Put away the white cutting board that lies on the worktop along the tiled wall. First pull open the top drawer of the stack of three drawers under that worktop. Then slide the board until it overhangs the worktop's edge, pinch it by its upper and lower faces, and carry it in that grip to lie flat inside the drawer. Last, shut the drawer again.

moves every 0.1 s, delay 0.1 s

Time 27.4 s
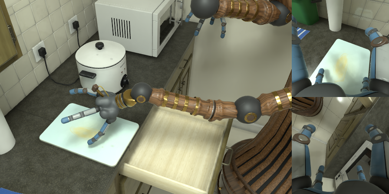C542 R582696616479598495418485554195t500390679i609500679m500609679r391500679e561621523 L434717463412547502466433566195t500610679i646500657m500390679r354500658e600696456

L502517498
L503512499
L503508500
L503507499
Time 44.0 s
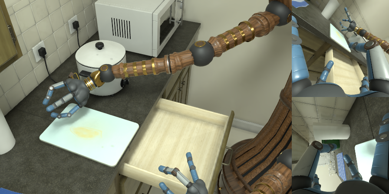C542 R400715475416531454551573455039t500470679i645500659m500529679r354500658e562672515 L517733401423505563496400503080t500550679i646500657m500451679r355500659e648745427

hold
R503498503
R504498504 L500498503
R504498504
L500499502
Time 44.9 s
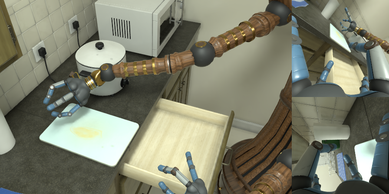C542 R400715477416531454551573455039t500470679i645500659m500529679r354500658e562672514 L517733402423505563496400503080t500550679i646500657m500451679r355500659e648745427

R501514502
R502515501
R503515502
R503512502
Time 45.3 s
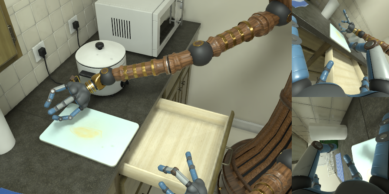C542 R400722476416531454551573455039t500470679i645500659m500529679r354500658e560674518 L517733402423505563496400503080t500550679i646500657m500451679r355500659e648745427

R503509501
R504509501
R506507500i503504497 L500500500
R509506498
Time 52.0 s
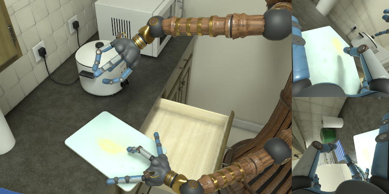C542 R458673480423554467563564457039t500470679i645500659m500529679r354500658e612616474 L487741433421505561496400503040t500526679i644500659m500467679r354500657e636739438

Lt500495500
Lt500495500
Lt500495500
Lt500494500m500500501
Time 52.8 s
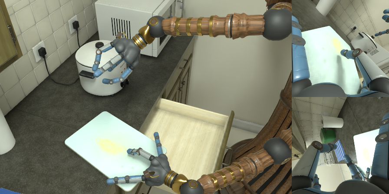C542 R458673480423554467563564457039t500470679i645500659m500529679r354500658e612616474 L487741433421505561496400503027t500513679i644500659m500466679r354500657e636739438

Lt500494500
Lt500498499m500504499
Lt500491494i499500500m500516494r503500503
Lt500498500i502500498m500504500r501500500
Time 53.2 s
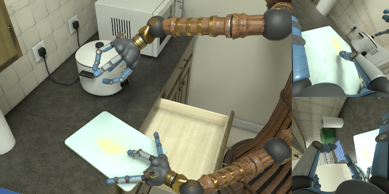C542 R458673480423554467563564457039t500470679i645500659m500529679r354500658e612616474 L487741433421505561495400503019t500506677i644500660m500468678r354500658e636739438

Lt500492496i501500499m500511495r502500501
Lt500486491i499500500m500524487r504500504
Lt500477482i495500504m500536477r508500506
Lt500483486i493500506m500534478
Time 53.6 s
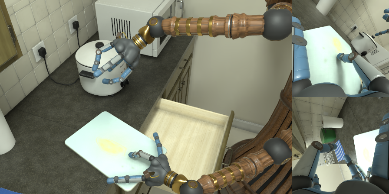C542 R458673480423554467563564457039t500470679i645500659m500529679r354500658e612616474 L486741433421505561495400503004t500496672i637500665m500472676r359500662e636739438

Lt500485489i494500504r508500506
L501495500i496500503m500532480r508500505
L501493500i496500502r508500505
L501490501i495500503r508500505
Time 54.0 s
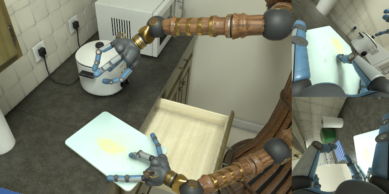C542 R458673480423554467563564457039t500470679i645500659m500529679r354500658e612616474 L486740433421505561495400503003t500495672i631500670m500472676r369500669e636739438

L501486501i496500502r508500505
L501483501500500501500i494500503r508500505
L502482501i494500503r509500504
L502484501i494500503m500533479r509500504
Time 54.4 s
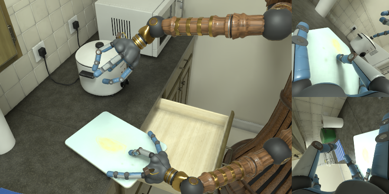C542 R458673480423554467563564457039t500470679i645500659m500529679r354500658e612616474 L486735433421506561495400504004t500495672i624501673m500471676r378500674e635739438

L501487501t500487489i494499503
L501491501i494499503m500534479
L501494501502500503500i495499502
Lt500487490i496499502
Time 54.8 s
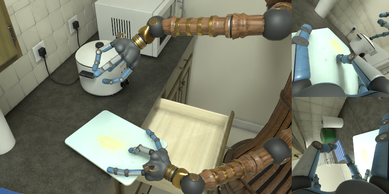C542 R458673480423554467563564457039t500470679i645500659m500529679r354500658e612616474 L486732433421507561494400504004t500495671i618501676m500471676r384500676e635739438

L501497501503500503500
hold
L502496501502500503500
hold
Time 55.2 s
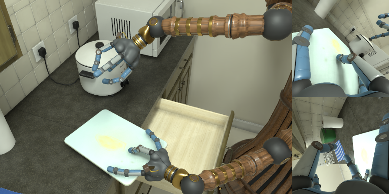C542 R458673480423554467563564457039t500470679i645500659m500529679r354500658e612616474 L486732433421506561495400503004t500495672i616500677m500471676r384500676e635739438

L506496503
L513496505502499503500
L523494507502497503500
L533492510501496502500
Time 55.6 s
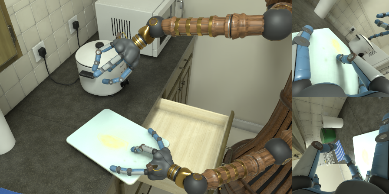C542 R458673480423554467563564457039t500470679i645500659m500529679r354500658e612616474 L491731434419505559496400503004t500494672i616500677m500471676r384500676e641744440

L540491513501496502500
L544490515502496502500
L546490515502495502500
L546491515502495503500
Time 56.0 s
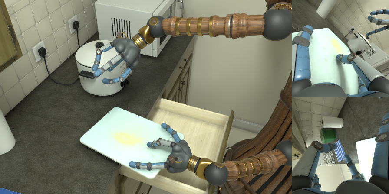C542 R458673480423554467563564457039t500470679i645500659m500529679r354500658e612616474 L510728439415507552494400503004t500495672i616500677m500471676r384500676e659755447

L545491515502496503500
L545491515502496502500
L545492516501497502500
L545492516501497502500
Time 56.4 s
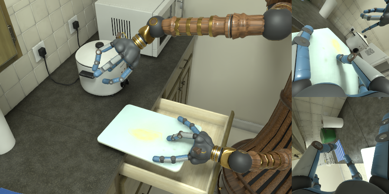C542 R458673480423554467563564457039t500470679i645500659m500529679r354500658e612617474 L530726445411508545492400503004t500494672i616500677m500471676r384500676e680762452

L545492516501497501500
L546493516501497501500
L545494516500498501500
L544494516500498500500
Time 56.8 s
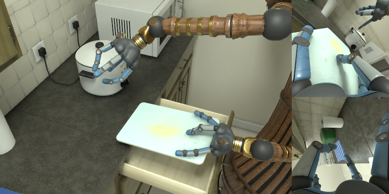C542 R458673480423554467563564457039t500470679i645500659m500529679r354500658e612617474 L550724450409511540489401504004t500494672i616500677m500471676r384500676e700765456

L543494516500498500500t500488490
L541495516500498500500
L533497517499498497500
L521499518498499494500m500535478
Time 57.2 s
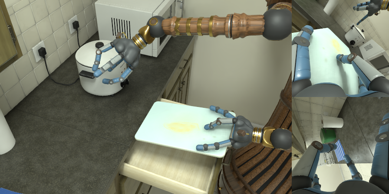C542 R458673480423554467563564457039t500470679i645500659m500529679r354500658e611617474 L567722456408518535483402506004t500495672i616500677m500471676r384500676e717764458

L506503518497500491500
L494507518496500489500
L485509517496500490500
L480511516497501493500
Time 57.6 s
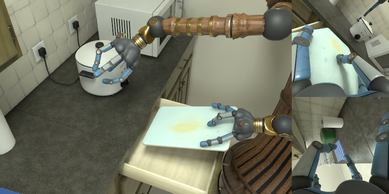C542 R458673480423554467563564457039t500470679i645500659m500529679r354500658e611617474 L566727463412536533466407512004t500495672i616500677m500471676r384501677e709765458

L477513514499501497500
L474515514
L472516513
L471516513
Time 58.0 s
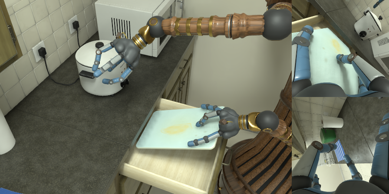C542 R458673480423554467563564457039t500470679i645500659m500529679r354500658e612617474 L554734469415540533462409513004t500495672i616500677m500471676r384501677e699765458

L472517513
L473516513
L475517512
L477517509
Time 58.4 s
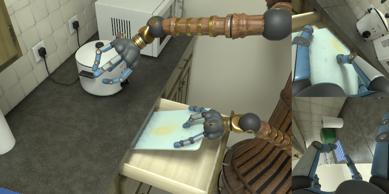C542 R458673480423554467563564457039t500470679i645500659m500529679r354500658e612617474 L541743475415541533462409513004t500495672i616500677m500471676r384501677e693764458

L484518507500499502500
L491518505
L497518503500500501500
L501520501
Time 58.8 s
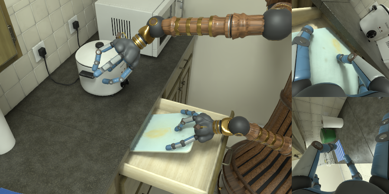C542 R458673480423554467563564457039t500470679i645500659m500529679r354500658e612617474 L536752477415541532461409514003t500495672i616500677m500472676r384500677e692764458

L501520500500500500500
L501521500500500498500
L501519501
L501518501499500498500
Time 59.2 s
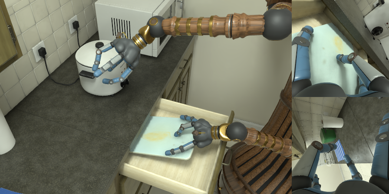C542 R458673480423554467563564457039t500470679i645500659m500529679r354500658e612617474 L536762477416542533460409514003t500494671i616500677m500472677r384500677e694764458

L501515501498500498500
L501513500499500498500
L501511501
L501509500499500498500t500490492m500535477
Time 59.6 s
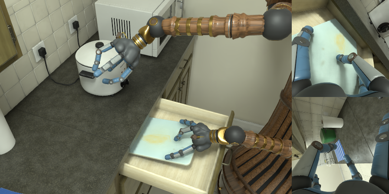C542 R458673480423554467563564457039t500470679i645500659m500529679r354500658e612617474 L536768477416544532459410515003t500494671i616500677m500472677r384500677e696764458

L501506501
L501503501
hold
hold
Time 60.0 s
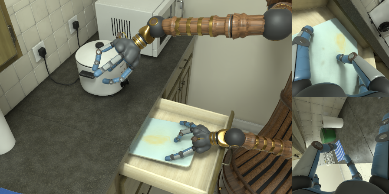C542 R458673480423554467563564457039t500470679i645500659m500529679r354500658e611617474 L536770477416543532460410515003t500495671i616500677m500473677r384500677e697765458

hold
L501500500497500494500t500494496m500518490
L502499500497500492500t500500499m500501500
L504498499497500490500t500501500m500499500
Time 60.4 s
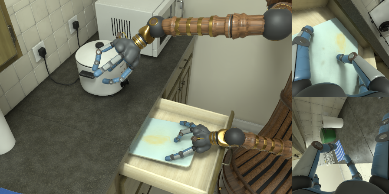C542 R458673480423554467563564457039t500470679i645500659m500529679r354500658e611617474 L536770477417545532458411516004t500497672i616501677m500473677r385501677e696764458

L504497499497500490500t500500499m500498500
L503496499496499491500t500499498i500498500m500498500
L504497500497499491500t500501499i502498499m500498500r498499499
L504497499497500491500t500514501i514497492m500491500r489498495
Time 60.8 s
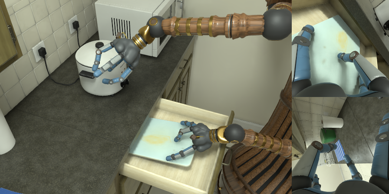C542 R458673480423554467563564457039t500470679i645500659m500529679r354500658e612617474 L538769476420553530450415518015t500501674i615504677m500467678r384503677e693764458

L504497499497500491500t500534504i515495492m500483501r476497486
L504496499497500491500t500543504i529494481m500476501r479496488
L503495500497500492500t500531503i520495486m500472500r475498482
L502496501497500493500t500522501i517500487m500471498r488500490
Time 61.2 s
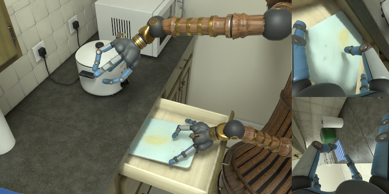C542 R458673480423554467563564457039t500470679i645500659m500529679r354500658e612617474 L540769475426561528443421521080t500542678i640498662m500442679r361499663e689764458

L502497501497500494500t500516501i506501495m500472497r494501494
L503498500498500494500t500518501m500469496
L504499500498500494500t500518501m500466496r496500496
L504500500498500494500t500518500m500462495r495500496
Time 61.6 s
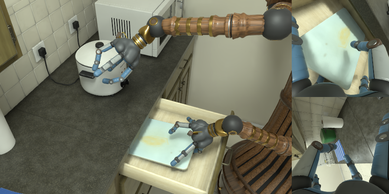C542 R458673480423554467563564457039t500470679i645500659m500529679r354500658e611617474 L540767475430567526437426523119t500563679i646499657m500425676r359500662e684763458

L503501500498500495500t500518500m500456494
L503503499498500495500t500518500m499452492r496500496
L504505499498500494500t500518500i500501500m500450490r499500499
L505506499498500494500t500516500m500444485
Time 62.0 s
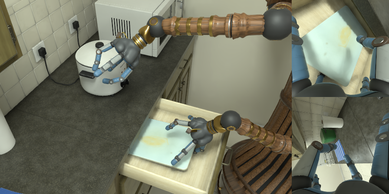C542 R458673480423554467563564457039t500470679i645500659m500529679r354500658e611617474 L541766475435572524433431525152t500586679i646500657m500414679r354500658e680762458

L505507499499500495500t500517499m500447484
L506509498499500495500t500516500m500445480
L506510498499500495500t500513500m499446477
L506510499499500496500m500446475
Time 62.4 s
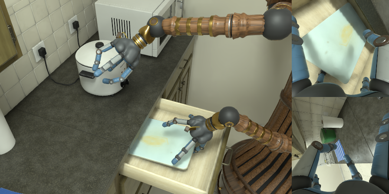C542 R458673480423554467563564457039t500470679i645500659m500529679r354500658e611617474 L542764474440577522428436527181t500606679i646500657m500406685r354500658e675761458

L506511499499500497500t500504500m500447471
L505512499499500497500t500501500m500447468
L505512499500501497500m500452469
L505511499500501498500m500461473
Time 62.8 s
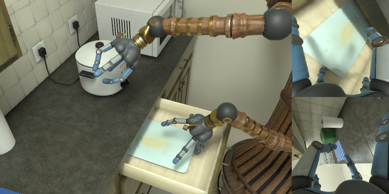C542 R458673480423554467563564457039t500470679i645500659m500529679r354500658e611617474 L543764474446582520423442529195t500610679i646500657m500382678r354500658e670760459

L505510498500500500500m500471478
L504506499500500501500m500488489
L505503500m500496494
L504501500501500502500m500502497
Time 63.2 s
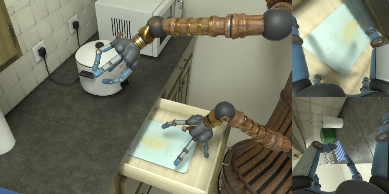C542 R458673480423554467563564457039t500470679i645500659m500529679r354500658e612617474 L545765473449584519421446529195t500610679i646500657m500363665r354500658e670760459

L504501499501500501500m500507499
L502498500501500501500m499514503
L502494500500500501500m500517508
Lm500516511
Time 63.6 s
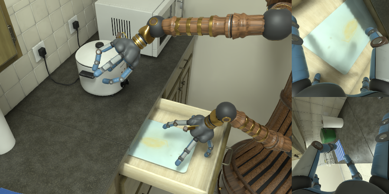C542 R458673480423554467563564457039t500470679i645500659m500529679r354500658e612617474 L546764473449584519421446529195t500610679i646500657m500377668r354500658e670760459

L501497501m500513511
hold
Lm500506504
hold
